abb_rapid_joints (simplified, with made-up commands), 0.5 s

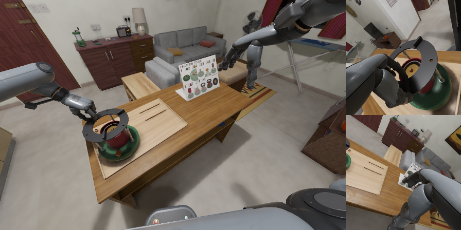R joints 36 91 6 114 -83 90 -157, 439 -245 485, 0 0 -100, 97 25 0, 96, tips 17 -13 122, 29 106 123, 6 107 125, -18 107 121. L joints 76 80 -81 80 141 -79 -90, 553 344 233, -1 -4 -100, 12 99 -4, 22, tips 17 -18 124, 25 -66 125, 6 -45 63, -13 -42 56. Torso joints 705. Camera 130 -10 660, 68 -8 -73, -12 -99 0
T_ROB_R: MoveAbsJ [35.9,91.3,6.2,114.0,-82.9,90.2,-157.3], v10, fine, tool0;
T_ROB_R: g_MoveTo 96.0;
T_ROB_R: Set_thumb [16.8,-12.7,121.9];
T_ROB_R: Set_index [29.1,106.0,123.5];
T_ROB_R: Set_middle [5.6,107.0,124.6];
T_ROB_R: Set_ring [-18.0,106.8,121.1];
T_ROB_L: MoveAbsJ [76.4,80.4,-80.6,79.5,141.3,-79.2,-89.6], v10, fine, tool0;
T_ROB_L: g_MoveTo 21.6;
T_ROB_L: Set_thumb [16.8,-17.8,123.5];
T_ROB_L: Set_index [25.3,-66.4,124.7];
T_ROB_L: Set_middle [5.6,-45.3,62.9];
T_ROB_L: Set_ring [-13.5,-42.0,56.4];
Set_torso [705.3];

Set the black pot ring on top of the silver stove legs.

T_ROB_R: MoveAbsJ [35.8,91.3,6.5,114.0,-82.9,90.3,-157.3], v10, fine, tool0;
T_ROB_L: MoveAbsJ [76.6,80.9,-80.8,81.4,140.2,-77.1,-87.9], v20, fine, tool0;
T_ROB_L: g_MoveTo 6.3;
T_ROB_L: Set_thumb [24.5,-57.4,110.2];
T_ROB_L: Set_index [22.3,-30.1,106.6];
T_ROB_L: Set_middle [5.6,-45.3,62.8];
T_ROB_L: Set_ring [-13.3,-41.3,56.9];
